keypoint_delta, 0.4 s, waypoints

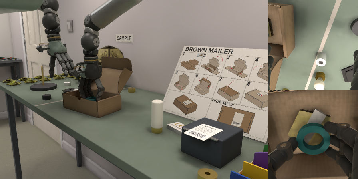R -179 271 998, 0 100 -1, -79 1 62, 46, tips 0 -32 145, 23 25 146, 0 31 147, -23 26 146. L -342 183 1100, 14 98 -10, -78 17 61, 126, tips 0 76 145, 23 -74 146, 0 -74 146, -23 -74 147. Base. Camera 322, 0 23 97, 100 0 0

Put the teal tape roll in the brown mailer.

R500517499487500510512500491t500505499i500501500m500494500r500499501 L499500500t500500500i500500500m500500500r500500500 B500500500
